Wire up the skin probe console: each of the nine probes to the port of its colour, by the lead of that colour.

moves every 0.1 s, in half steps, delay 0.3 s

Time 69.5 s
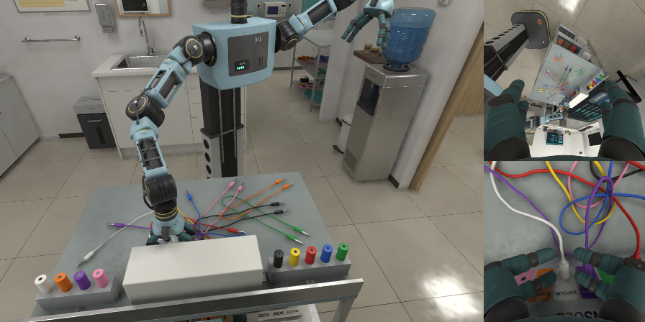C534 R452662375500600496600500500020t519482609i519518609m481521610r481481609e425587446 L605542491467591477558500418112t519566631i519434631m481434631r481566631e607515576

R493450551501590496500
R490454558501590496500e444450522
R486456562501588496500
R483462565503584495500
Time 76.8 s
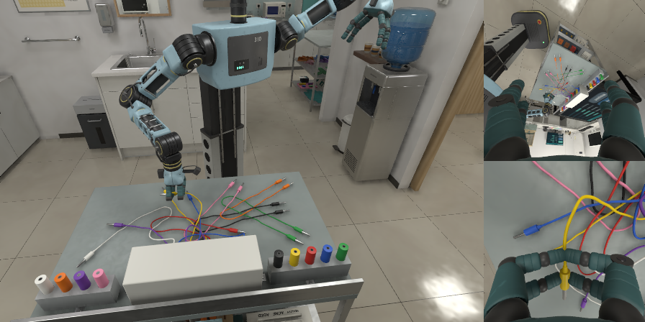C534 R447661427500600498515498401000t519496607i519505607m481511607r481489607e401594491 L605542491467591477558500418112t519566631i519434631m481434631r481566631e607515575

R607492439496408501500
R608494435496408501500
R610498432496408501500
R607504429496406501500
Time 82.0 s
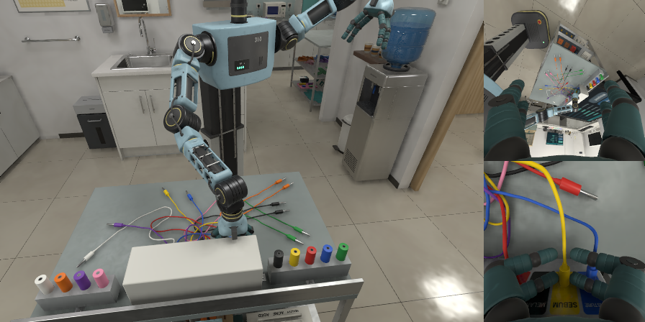C534 R496667378501600496599499514017t519483609i519516609m481515607r481483609e455594443 L605542491467591477558500418112t519566631i519434631m481434631r481566631e607515575

R542460583502454502500m500499500
R576470601503440504500m500497499
R604474597505434503500
R631466573504438501500
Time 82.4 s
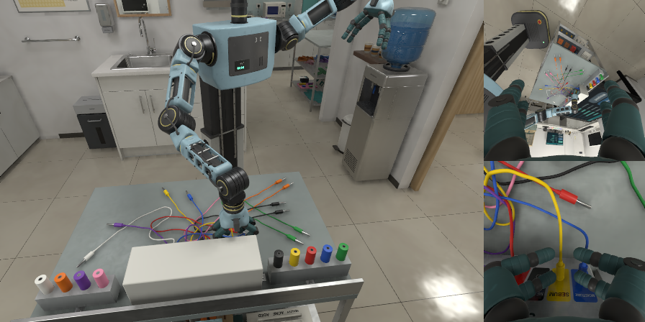C534 R499661385501600496596500526021t519481610i519518609m481521610r481481609e448595444 L605542491467591477558500418112t519566631i519434631m481434631r481566631e607515576

R643452545504444501500
R646436516504452501500
R639426495502458502500
R620426479502466500500
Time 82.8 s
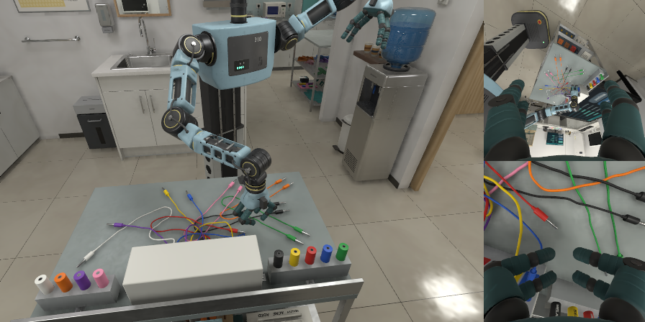C534 R516657397500600498583501556020t519482610i519518609m481518609r481482609e452596445 L605542492467591477558500418112t519566631i519434631m481434631r481566631e607515576

R597436474500472500500
R562470479500480498500
R531502490
R508516497500494498500
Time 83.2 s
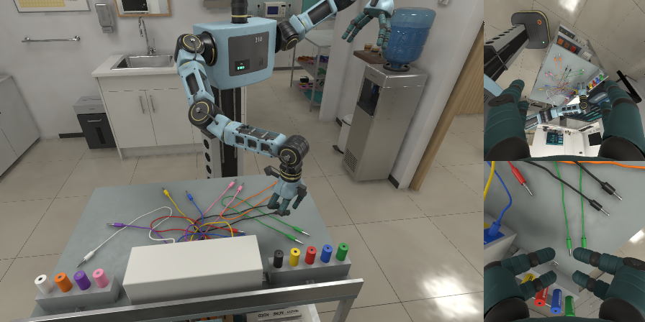C534 R539646396500600500567500574020t519482610i519518609m481518609r481482609e475588442 L606542491467591477558500418112t519566631i519434631m481434631r481566631e607515576

hold
hold
hold
R496500503
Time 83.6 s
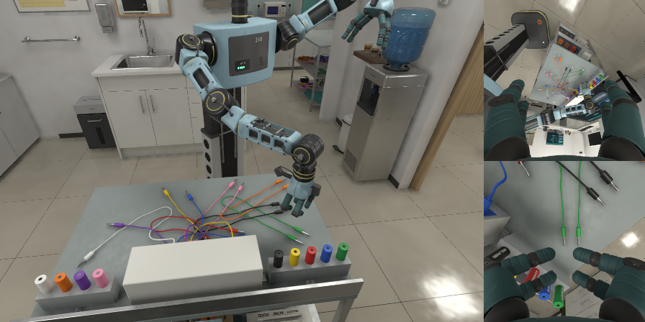C534 R545645394500600500561500579020t519482610i519518609m481518609r481482609e487581444 L605542492467591476558500418112t519566631i519434631m481434631r481566631e607515576

hold
R496504503 L496504503
R496516503e506512501 L496514501e499516496
R496532503e504530501 L496532501e499534494
R496550503e506546501 L496550501e501550496
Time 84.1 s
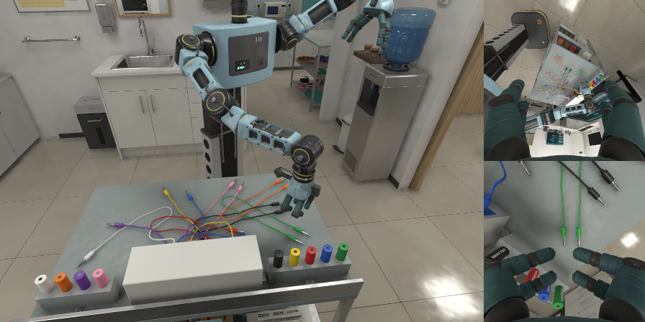C534 R545645394500600500561500579020t519482610i519518609m481518609r481482609e487581444 L605542492467591476558500418112t519566631i519434631m481434631r481566631e607515576

R496562501e509550505 L498564500e502558498
R496562501e509550505 L498562502e502558498
R496558503e506550503 L498558502e502556498
R496550503e504550501 L496550503e499552496
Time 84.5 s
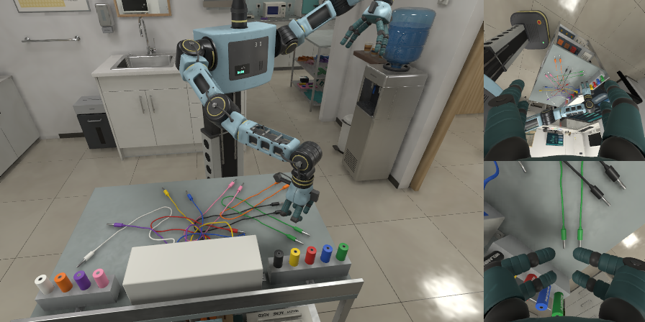C534 R545653394500600500561500579020t519482610i519518609m481518609r481482609e487587444 L605550491467591476558500418112t519566631i519434631m481434631r481566631e607522576

R496546503e502550500 L496546501e499550494
R496534503e500548498 L496536501e497544492
R496520503 L496520501
R496506503
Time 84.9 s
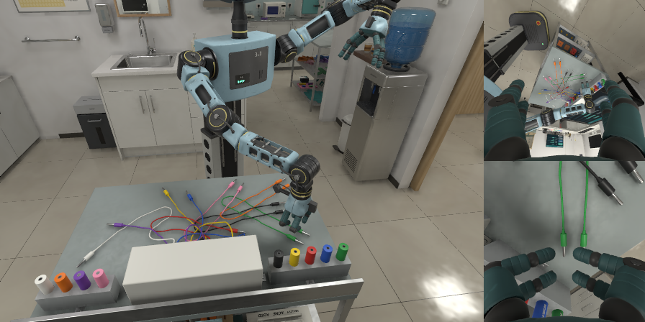C534 R545663394500600500561500579020t519482610i519518609m481518609r481482609e487597444 L605559492467591476558500418112t519566631i519434631m481434631r481566631e607532576

hold
hold
hold
hold
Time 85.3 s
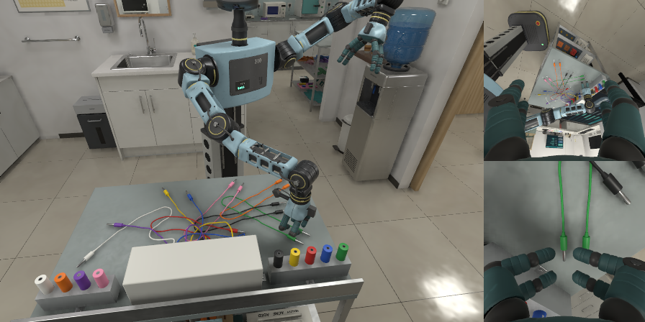C534 R545665394500600500561500579020t519482610i519518609m481518609r481482609e487601444 L605562491467591476558500418112t519566631i519434631m481434631r481566631e607535576

R496502503t500499500i500501500m500501500r500499500
R487512508t500497500i500503500m500503500r500497500
R478528513
R472548516498500500500
R474560516
